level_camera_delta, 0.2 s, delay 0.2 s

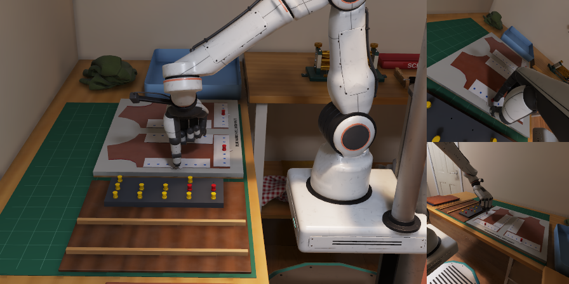R -88 728 1342, -1 100 -6, 0 6 100, 4, tips 21 47 177, 23 83 177, 9 62 106, -14 57 94, -31 55 84. Base. Camera 785, 0 46 89, 100 -1 0

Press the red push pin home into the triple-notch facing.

R501501499499500499503t500500500i499507502m500500500r500500500l501499500 B500500500
